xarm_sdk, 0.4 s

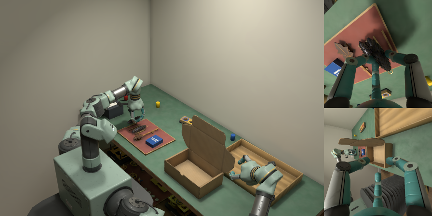R 548 -277 1042, 35 74 -58, -47 -39 -79, 44, tips 0 -31 147, 26 15 147, -26 15 147. L 582 498 873, 1 0 -100, 2 100 0, 18, tips 0 27 147, 6 -11 140, -6 -11 140. Base. Camera -423 -902 2016, 56 65 -52, 77 -64 2
right.set_servo_cartesian([547.6, -277.4, 1041.5, -126.2, 12.3, -34.2])
right.set_gripper_position(265)
right.move_thumb(0.0, -30.6, 147.0)
right.move_index(25.9, 15.2, 146.9)
right.move_middle(-25.7, 15.1, 146.8)
left.set_servo_cartesian([582.2, 497.7, 872.9, 179.8, 0.3, 179.1])
left.set_gripper_position(111)
left.move_thumb(0.0, 26.6, 146.6)
left.move_index(5.8, -11.2, 140.5)
left.move_middle(-5.5, -11.2, 140.4)
base.move(0.0, 0.0, 0.0)

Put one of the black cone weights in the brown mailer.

right.set_servo_cartesian([547.7, -277.7, 1041.4, -126.2, 12.3, -34.2])
right.set_gripper_position(267)
right.move_index(26.1, 15.4, 147.0)
right.move_middle(-25.9, 15.3, 146.9)
left.set_servo_cartesian([565.4, 369.3, 904.6, 179.8, 0.1, 179.1])
left.set_gripper_position(22)
left.move_thumb(0.0, -7.2, 128.6)
left.move_index(-12.6, 7.7, 123.7)
left.move_middle(12.8, 7.7, 123.7)
base.move(-0.1, 0.1, 0.0)
